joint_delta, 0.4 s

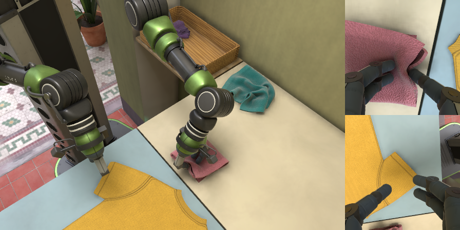R joints -7 -30 128 -23 -64 -144, 331 -228 113, 0 0 -100, -91 42 0, 33, tips 0 -26 145, 12 24 147, -12 24 146. L joints -25 20 65 38 -81 92, 513 -53 32, 2 4 -100, -32 -95 -4, 22, tips 0 19 146, 12 -20 147, -12 -20 147. Torso joints 746. Base. Camera 683 -412 776, -33 51 -79, 84 54 0

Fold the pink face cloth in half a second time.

R500500500500500500499t500500500i500500500m500500500 L509499501504495493483t500491500i500509500m500509500 B500500500
